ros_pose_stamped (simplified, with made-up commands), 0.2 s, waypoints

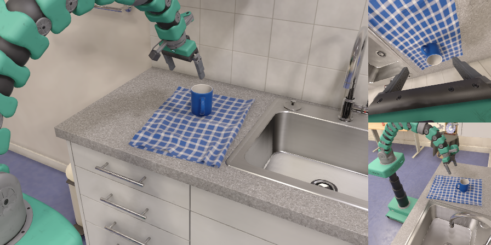R 763 -50 209, 41 -5 -91, 14 99 0, 110. Camera -257 -625 713, 74 43 -51, 49 -87 -1
pose: {position: {x: 0.7629, y: -0.0497, z: 0.2089}, orientation: {x: 0.068, y: 0.975, z: -0.014, w: 0.212}}
gripper: {position: 0.1100}

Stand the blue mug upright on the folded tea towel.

finished: true
